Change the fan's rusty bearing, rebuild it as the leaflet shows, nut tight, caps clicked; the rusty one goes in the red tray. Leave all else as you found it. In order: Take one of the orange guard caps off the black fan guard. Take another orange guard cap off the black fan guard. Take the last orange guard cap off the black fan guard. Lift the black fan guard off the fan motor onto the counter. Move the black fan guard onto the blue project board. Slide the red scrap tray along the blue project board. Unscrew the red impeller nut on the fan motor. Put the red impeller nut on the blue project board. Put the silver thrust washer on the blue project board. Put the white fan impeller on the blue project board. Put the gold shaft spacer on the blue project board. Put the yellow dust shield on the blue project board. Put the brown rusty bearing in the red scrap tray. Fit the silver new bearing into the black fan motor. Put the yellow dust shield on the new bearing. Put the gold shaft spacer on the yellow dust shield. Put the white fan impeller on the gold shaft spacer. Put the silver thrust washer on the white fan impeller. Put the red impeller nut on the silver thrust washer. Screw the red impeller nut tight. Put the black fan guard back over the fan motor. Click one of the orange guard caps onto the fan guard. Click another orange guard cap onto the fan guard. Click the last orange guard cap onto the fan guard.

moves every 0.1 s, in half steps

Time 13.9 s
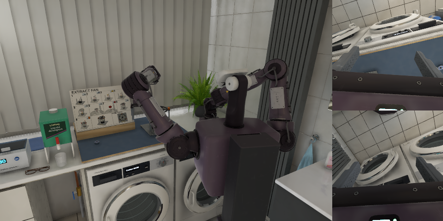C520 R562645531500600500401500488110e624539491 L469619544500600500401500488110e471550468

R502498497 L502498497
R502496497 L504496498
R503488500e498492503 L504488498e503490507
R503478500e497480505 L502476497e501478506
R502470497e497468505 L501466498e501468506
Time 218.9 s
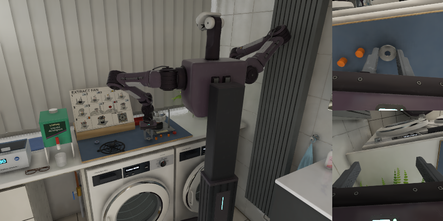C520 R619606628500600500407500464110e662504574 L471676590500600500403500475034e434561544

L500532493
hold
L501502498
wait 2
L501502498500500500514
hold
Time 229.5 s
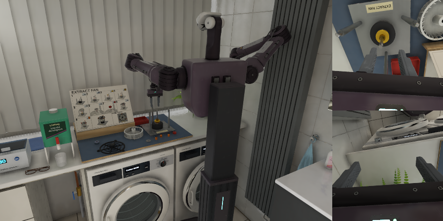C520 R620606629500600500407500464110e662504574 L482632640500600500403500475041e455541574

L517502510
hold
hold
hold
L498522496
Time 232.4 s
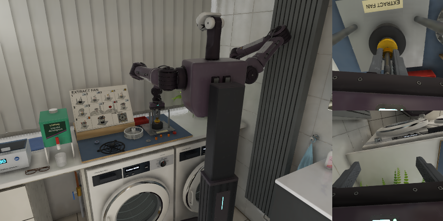C520 R620606629500600500407500464110e662504574 L484656641500600500403500475018e460555579

L500438497e495464497
L500428497e498460496
L498422496e496460492
L508440479
L521476446
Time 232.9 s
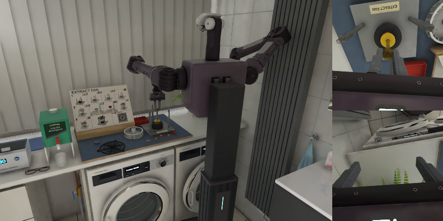C520 R620606629500600500407500464110e662505573 L486639638500600500403500475018e457545576

L527512424
L530534420
L527548424e477520481
L527558428e482524487
Re496496509 L528564434e489532492
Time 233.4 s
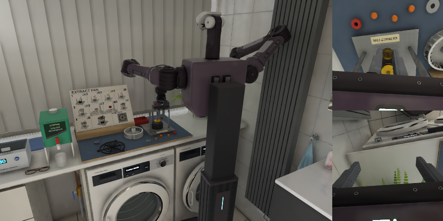C520 R620606628500600500407500464110e662504574 L493649620500600500403500475018e449549569

L526568435e493534495
L522570437
L522570442
L520570448
L516562460
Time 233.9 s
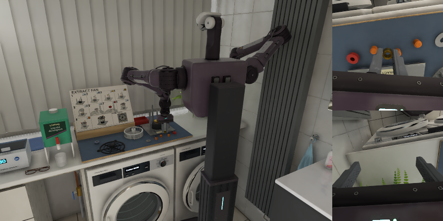C520 R620606628500600500407500464110e662504574 L500671603500600500403500475018e448560568

L510552473
L503540485e503538495
L502526494e500532493
Le501514498
L498502499
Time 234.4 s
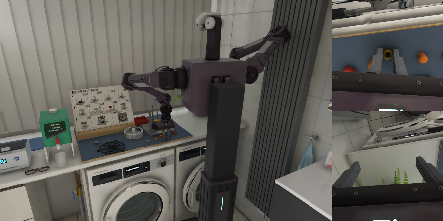C520 R620606628500600500407500464110e662504574 L501678600500600500403500475018e449568567

hold
hold
L498502499500500500540
L498502499500500500540
L498502499500500500540
L498502499502500501540
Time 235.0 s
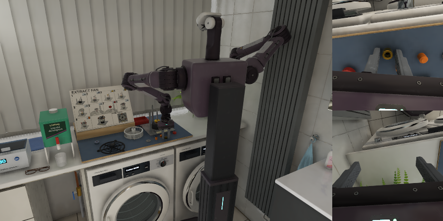C520 R620606629500600500407500464110e662504574 L501679600500600500403500475037e449568567

L500500497500500500530
hold
hold
hold
L498486499
